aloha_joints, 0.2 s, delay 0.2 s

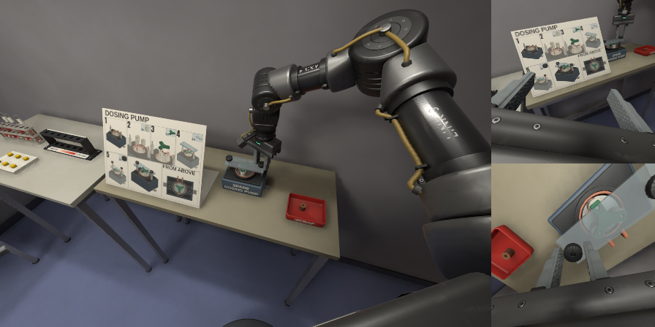R joints 112 16 -130 86 -58 23 -142, 593 -194 990, 0 0 -100, 85 52 0, 32. L joints 11 101 -57 106 34 40 -119, 447 467 1083, 63 -76 -15, -76 -56 -34, 110. Torso joints 767. Head -14 44. Camera 130 -20 1467, 70 -17 -70, -24 -97 0
[0.195, 1.760, -0.990, 1.855, 0.589, 0.704, -2.076, 1.00, 1.949, 0.274, -2.265, 1.496, -1.008, 0.399, -2.482, 0.29, 0.767, -0.243, 0.769]

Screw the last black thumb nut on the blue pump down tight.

[0.195, 1.760, -0.990, 1.855, 0.589, 0.704, -2.076, 1.00, 1.954, 0.270, -2.277, 1.497, -0.997, 0.405, -2.550, 0.12, 0.767, -0.243, 0.769]
